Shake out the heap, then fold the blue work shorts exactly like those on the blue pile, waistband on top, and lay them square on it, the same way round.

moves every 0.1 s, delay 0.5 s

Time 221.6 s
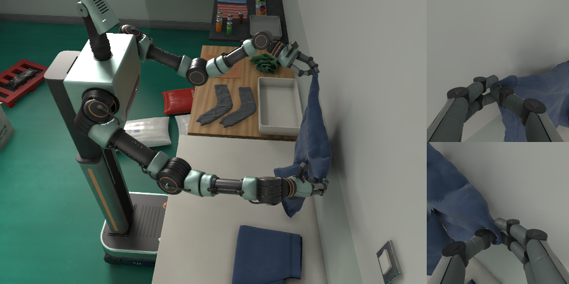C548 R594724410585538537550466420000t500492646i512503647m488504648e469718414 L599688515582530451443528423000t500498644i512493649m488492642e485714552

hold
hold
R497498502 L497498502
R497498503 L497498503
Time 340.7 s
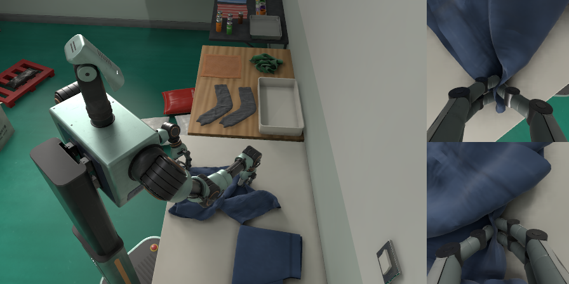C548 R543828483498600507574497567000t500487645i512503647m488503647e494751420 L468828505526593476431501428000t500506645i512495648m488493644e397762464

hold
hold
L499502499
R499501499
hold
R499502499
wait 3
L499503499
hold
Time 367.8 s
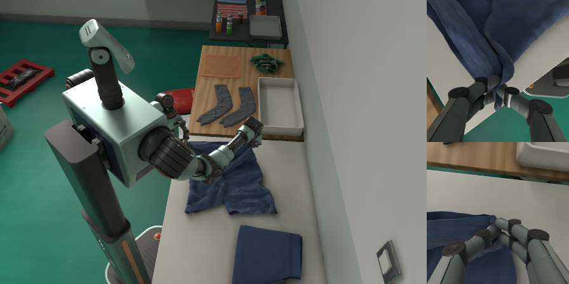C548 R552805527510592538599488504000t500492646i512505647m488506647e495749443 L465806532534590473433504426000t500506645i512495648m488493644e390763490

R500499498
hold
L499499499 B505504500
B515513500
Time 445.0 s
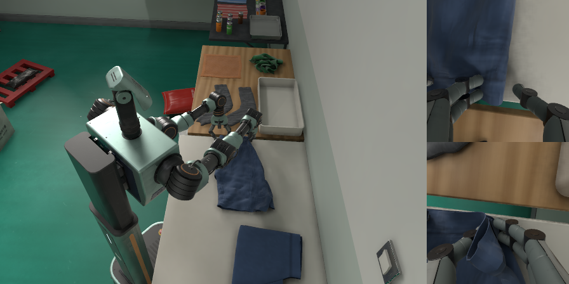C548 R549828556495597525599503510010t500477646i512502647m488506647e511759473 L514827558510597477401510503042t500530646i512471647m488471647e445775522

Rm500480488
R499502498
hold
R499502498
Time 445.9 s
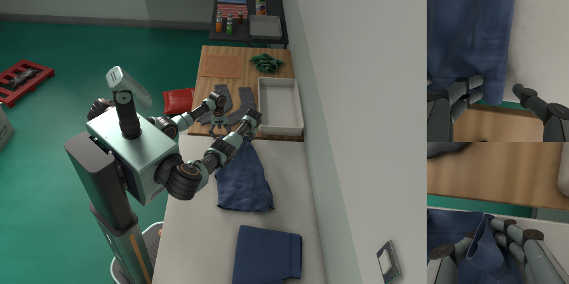C548 R548828556494597525599503510001t500482644i512499646m488500645e511759473 L514827558510597477401511503042t500530646i512471647m488471647e445774522

R499502498
hold
hold
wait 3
L500501499
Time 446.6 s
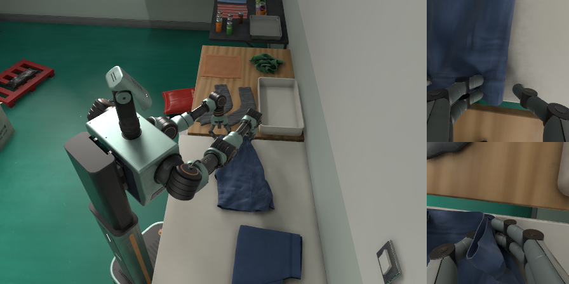C548 R548828556494597525599504510001t500482644i512499646m488500645e511758474 L514827558510597477401511503042t500530646i512471647m488471647e445774522

L500503498
L500503498
L499503499
L499503499
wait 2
Lt500495500i500505500m500505500
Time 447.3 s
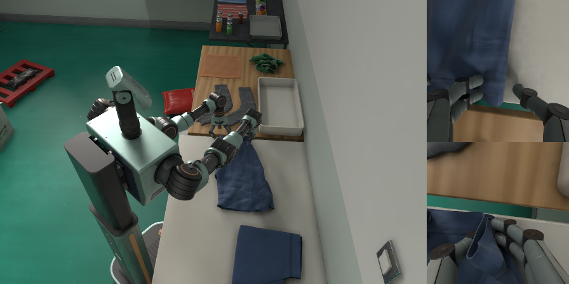C548 R548828556494597525599504510001t500482644i512499646m488500645e512758474 L514827557510597477401511503042t500530646i512471647m488471647e445774522

hold
Lt500495500i500505500
Lt500495500i500505500m500505500
Lt500495500i500505500m500505500
Lt500495500i500505500
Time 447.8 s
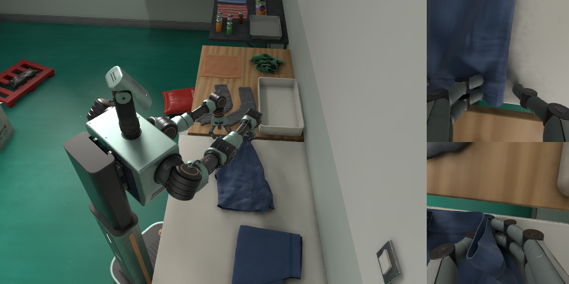C548 R548828556494597525599503510001t500482644i512499646m488500645e512758474 L514828557510597477401511503041t500530646i512471647m488471646e445775522

Lt500495500i500505500m500505500
L498503499t500495500i500505500m500505500
Lt500495500i500506500m500505500
Lt500495500i500506500m500501500
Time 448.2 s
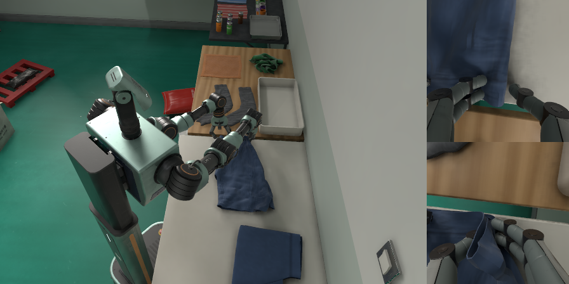C548 R548828556494597525599504510001t500482644i512499646m488500645e512758474 L514828557510597477401511503031t500524646i512477647m488473647e445775522

Lt500495500i500506500
Lt500495500i500507500
L498503498t500495500i500507499
Lt500494500i500508499m500501500
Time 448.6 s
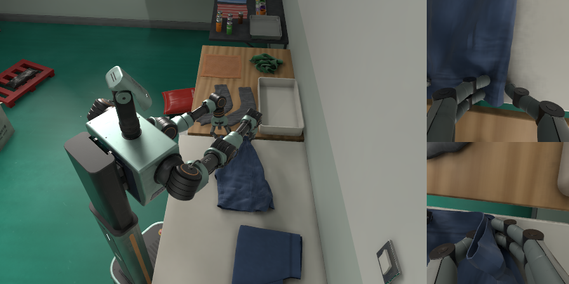C548 R548828556494597525599504510001t500482644i512499646m488500645e512758474 L515828557511597477401511503023t500518646i512481647m488474647e445775522

Lt500494499i500509498
L498504499t500493499i500504498
Lt500494497i500507497m500503499
L498503499t500483491i500517493m500512497
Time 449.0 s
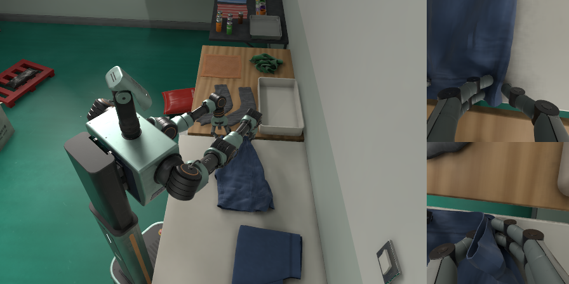C548 R548828556494597525599503510001t500482644i512499646m488500645e512758474 L514828557511597477401512503016t500513646i512485648m488474647e445775522

Lt500474483i500525488m500521493
Lt500472481i500528486m500524492
Lt500477484m500519493
L496503499t500479486
hold
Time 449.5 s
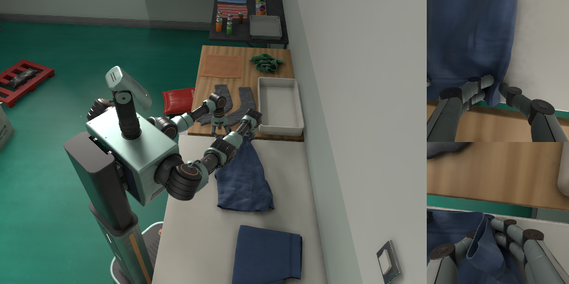C548 R548828556494597525599503510001t500482644i512499646m488500645e512758474 L515828557511597477401512503012t500509646i512486648m488474646e445775522

L497504500
L497504500t500479486
hold
hold
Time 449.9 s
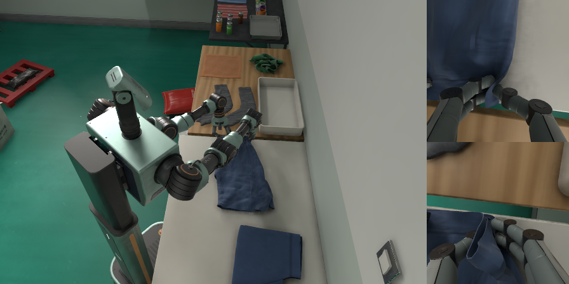C548 R548828556494597525599504510001t500482644i512499646m488500645e512758474 L515828557511597477401512503000t500501642i512488647m488482644e446775522

hold
hold
hold
hold
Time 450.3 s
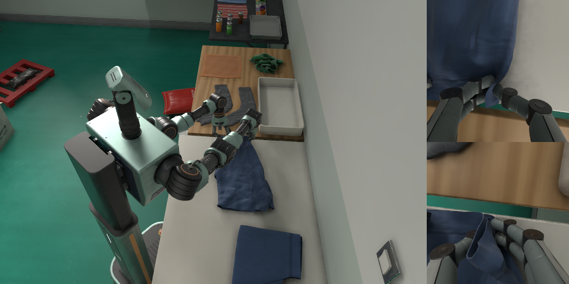C548 R548828556494597525599504510001t500482644i512499646m488500645e511758474 L515828557511597477401512503000t500501642i512488647m488482644e446774522

hold
hold
L496504499
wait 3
R500499498e500497500 L497501500e501495502
R500492498e500490500 L497494500e501487502
R500483498e500482500 L497484500e501480502
R500474498e500479500 L497476499e501477502
R499472497e500479500 L497474498t500479486i500528486e501477502
R500473497e501477500 L497475499e501476502
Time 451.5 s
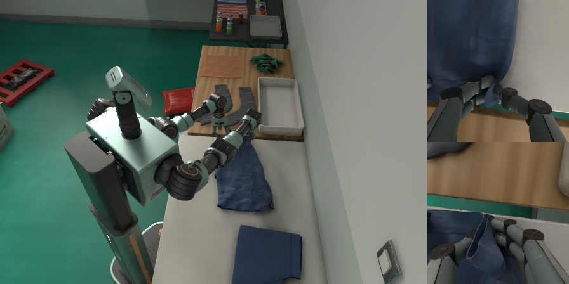C548 R548828556494597525599504510001t500482644i512499646m488500645e512758474 L515828557511597477401512503000t500501642i512488647m488482644e445775522

R500476498e502475501 L497477500e501476503
R501477499e502475501 L498478500e501476503
R501481498e503475501 L498482500e501477503
R501487498e504475502 L497488499e501480503
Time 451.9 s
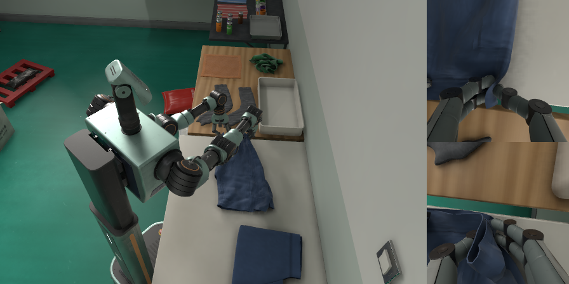C548 R548822556494597524599504510000t500482644i512498646m488500645e511753473 L515822557510597477401511503000t500501642i512488647m488483644e445769522

L497496499
hold
hold
hold
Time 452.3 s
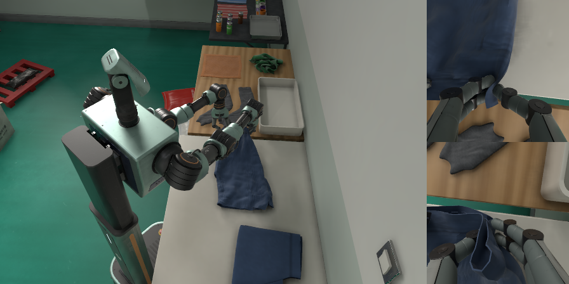C548 R548812556494597524599504510000t500482644i512498646m488500645e511744473 L515812557510597477401511503000t500501642i512488647m488483644e445759521

hold
hold
hold
hold
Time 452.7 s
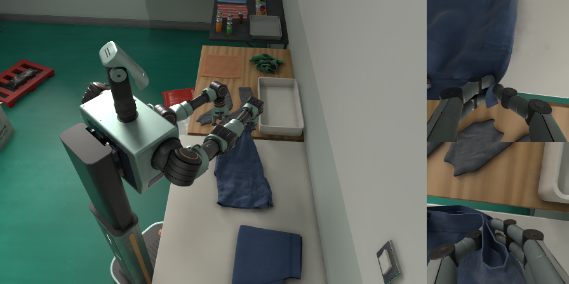C548 R548810556494597524599504510000t500482644i512498646m488500645e511739473 L515810557510597477401511503000t500501642i512488647m488483644e445755521

R500497498 L498498500
R500493498e502494501 L498495500e502493503
R500488498e502487501 L497489500e501488503
R500482498e502480501 L497483500e501481503
R500477497e502476501 L497479499e501477503
R501472497e502475501 L498474499e502474503
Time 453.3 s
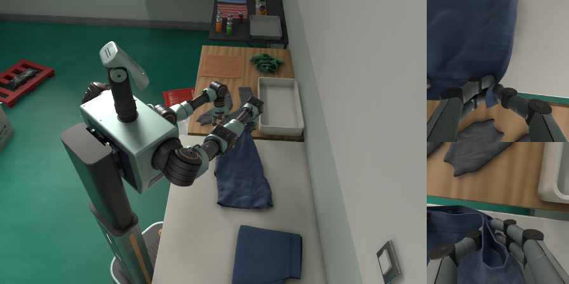C548 R548809556494597524599504510000t500482644i512498646m488500645e511739473 L515810557510597477401511503000t500501642i512488647m488483644e445755521

R501468498e501476500 L498470499e502474503
R501471498e501476501 L498472500e502475503
R500475498e502475501 L497476500e501476503
R500477498e502474501 L497478500e501476503
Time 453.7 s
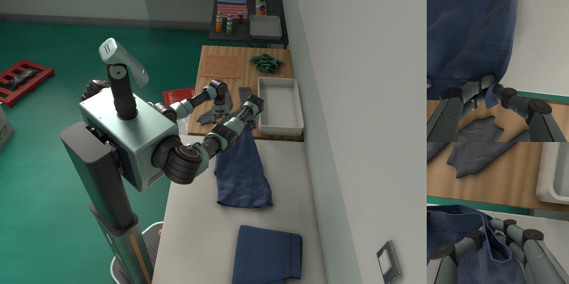C548 R548806556494597524599504510000t500482644i512498646m488500645e511736473 L515806557510597477401511503000t500501642i512488647m488483644e445751521

R500476498e502475501 L497478499e501476503
R500475498e503474501 L498477499e502475503
R500476498e503474501 L498477499e502475503
R501476498e503474501 L498477499e502475503
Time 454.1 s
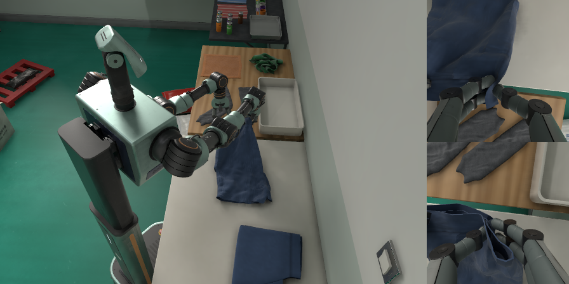C548 R548794556494597525599504510000t500482644i512498646m488500645e510727473 L515795557510597477401511503000t500501642i512488647m488483644e445742521

R501476498e503474501 L497477499e501476503
R500477498e503474501 L497478499e501476503
R500476498e503473501 L497478500e501475503
R500476498e503474501 L497478500e501475504
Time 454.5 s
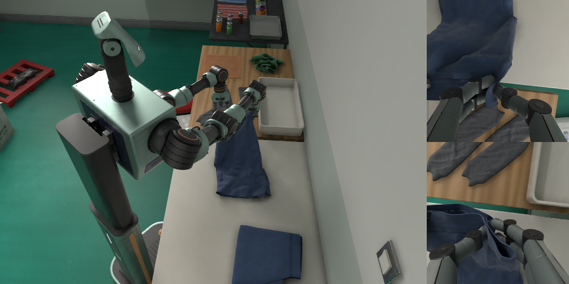C548 R548785556494597524599504510000t500482644i512498646m488500645e510718473 L515785557510597477401511503000t500501642i512488647m488483644e445732521

R500476498e503475501 L498478499e502476503
R501476498e503475501 L498478499e502476503
R501479497e503474501 L498480499e501476503
R500484497e504472502 L497485499e501477504
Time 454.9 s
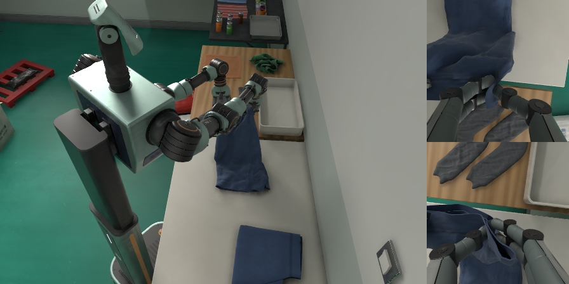C548 R548776556494597525599504510000t500482644i512498646m488500645e510708473 L515776557510597477401511503000t500501642i512488647m488483644e445723521

R500490498e504480502 L497492499
Re503490501
hold
hold
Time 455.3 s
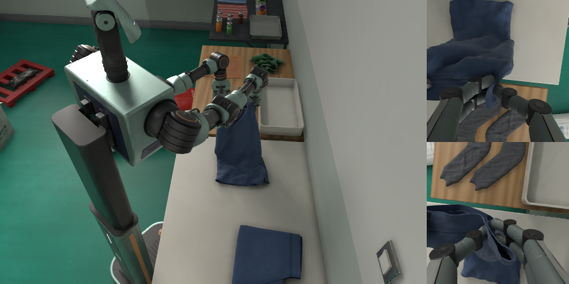C548 R548767556494597524599504510000t500482644i512498646m488500645e510699473 L515767557510597477401511503000t500501642i512488647m488483644e445714521

hold
R500496497
hold
hold
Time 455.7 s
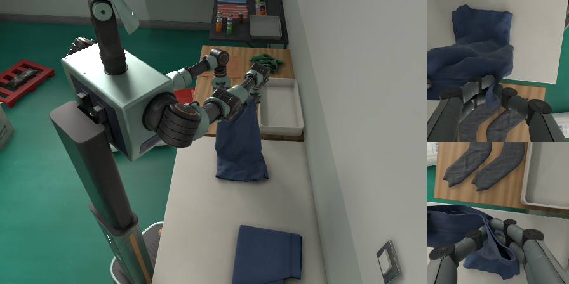C548 R548763556494597525599504510000t500482644i512498646m488500645e511693473 L515764557510597477401511503000t500501642i512488647m488483644e445709521

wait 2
R500493496500503500500 L498495500501502500500
R500490495500505501500 L497492501501503499500
R499490493500506502500 L497490501502503498500
R499489493500506502500 L497490501502503497500
R499490493499506502500 L498490501502504497500
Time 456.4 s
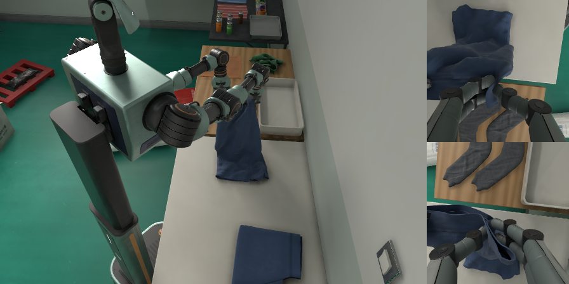C548 R548763556494597524599504510000t500482644i512498646m488500645e511693473 L515764557510597477401511503000t500501642i512488647m488483644e445709521

R499489495499506502500 L498490501501504498500
R499490495499506502500 L498491501501504498500
R499490494500507502500 L498490502502504497500
R499490494500507502500 L498490501502504497500
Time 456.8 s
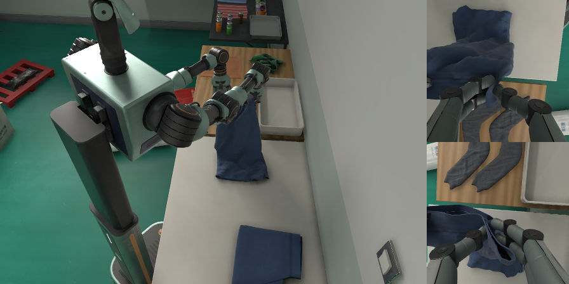C548 R547761555493597525600506504000t500482644i512498646m488500645e510696472 L515761558511597478401512506000t500501642i512488647m488483644e445710521

R499489494499507502500 L498490501502504497500
R499489494499507503500 L499490500502504497500
R499490494499507503500 L499490501502504497500
R499490495499508503500 L499489501502504497500
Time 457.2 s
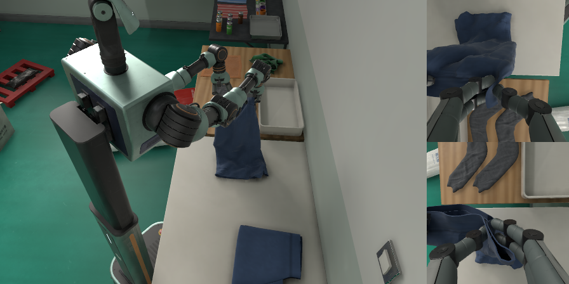C548 R547758553492597524599509496000t500482644i512498646m488500645e509698471 L514758558514597480402516512000t500501642i512488647m488483644e444710520

R499489495500508503500 L498490501502504497500
R499489495501506502500 L498490501503505495500
R498490495502504502500 L498490501504505494500
R498490494503504502500 L498489501504505493500
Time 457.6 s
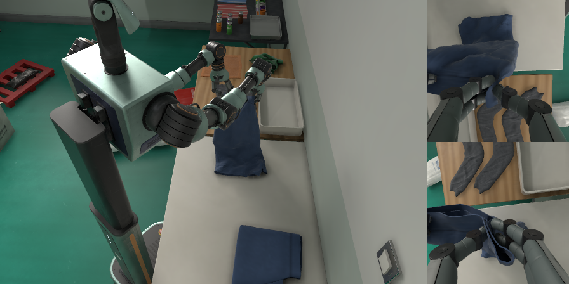C548 R547754551491597525598513485000t500482644i512498646m488500645e508701470 L514754559517597482404520519000t500501642i512488647m488483644e444711520

R498490494504504502500 L498489501503504493500
R499491495504503502500 L499489501504504493500
R499491495503503502500 L500491501504505493500
R499491495503504502500 L500491501504505493500
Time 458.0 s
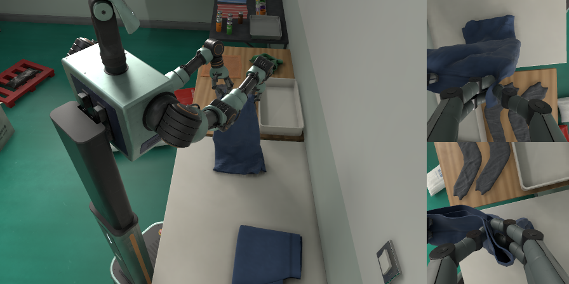C548 R547750550489596526595517475000t500482644i512498646m488500645e508702469 L515750560521596484407525526000t500501642i512488647m488483644e443713519

R498491495504504502500 L499490501504505492500
R498490496504503502500 L499490500504505492500
R498490495504503503500 L500489501504505492500
R499490495504504502500 L501489501504505492500
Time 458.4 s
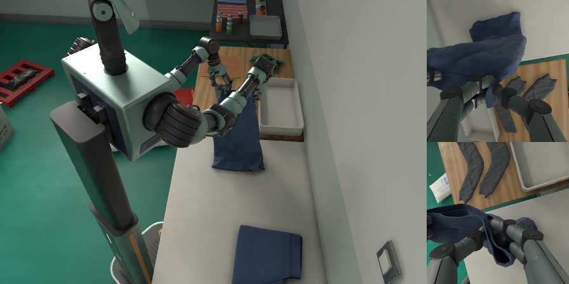C548 R546747549488594531593521471000t500482644i512498646m488500645e507706466 L515746561530595488412533534000t500500642i512488647m488483644e440715517

R499490496504504502500 L500490501504505492500t500479486
R498490496504504502500 L500489500504505492500
R498489496504504502500 L500487501504505493500
R498488496505503502500 L500487501504505493500
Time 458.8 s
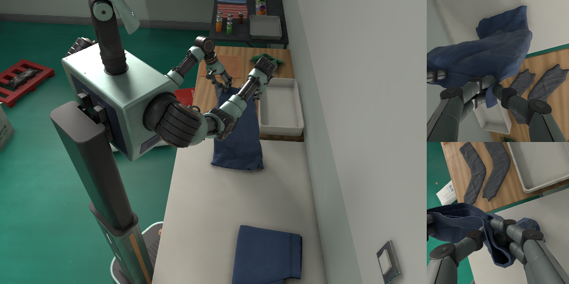C548 R546744547487592537591526468000t500482644i512498646m488500645e506709464 L515743562540591490419540542000t500500642i512488647m488483644e438718516

R498487496506503501500 L500487500505505493500
R498487496506502501500 L500486500505505493500
R498487495506502500500 L500485500505505494500
R498486495506502500500 L500485501505505494500
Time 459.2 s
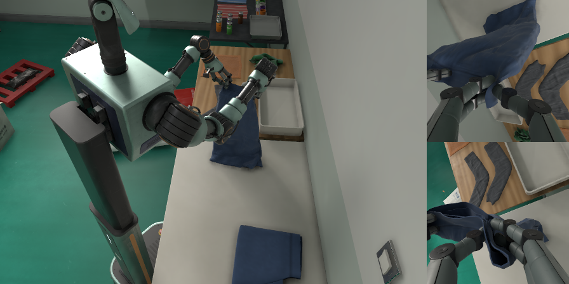C548 R546740546486589543588531464000t500482644i512498646m488500645e505712461 L516739563550586492427546551000t500500642i512488647m488484644e435720515

R497486496506503500500 L500485501504505494500
R497486496506502500500 L500485501504505494500
R498486496506502500500 L500485500505505494500
R498486496506502501500 L500485500505505494500
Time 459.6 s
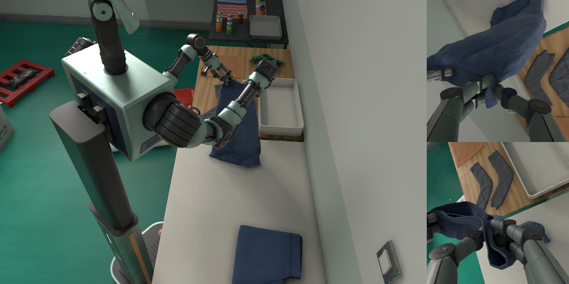C548 R545735545487585551586535463000t500482644i512498646m488500645e504715459 L517733563558582494436549559000t500500641i512488647m488484644e433721515

R498486496506502501500 L501485499504504495500
R498486497506502500500 L501485500504503495500
R498486497505501499500 L500485499504503495500
R498486497505501498500 L499486499504503495500
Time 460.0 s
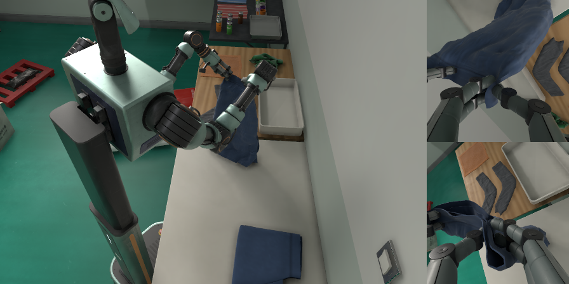C548 R545729544489580559585538464000t500482644i512498646m488500645e503718456 L517727564564577495445550567000t500500641i512488647m488484644e432722517

R498485497506501498500 L500485500505503495500
R498485497506500498500 L500485500505502495500
R499485497506500498500 L500484499505502496500
R499485497506500498500 L500485498505502496500
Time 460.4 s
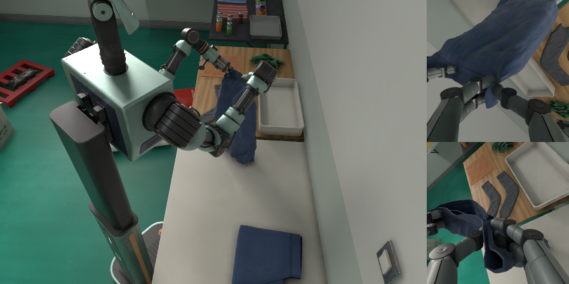C548 R544724543490575566584542465000t500482644i512498646m488500645e502720453 L518721564569572496454549574000t500500641i512488647m488484644e431722517

R498485497506500498500 L500485499504502496500
R498485497505501498500 L500485499504502496500
R498486497505501498500 L500484499504502496500
R498491498 L500490499
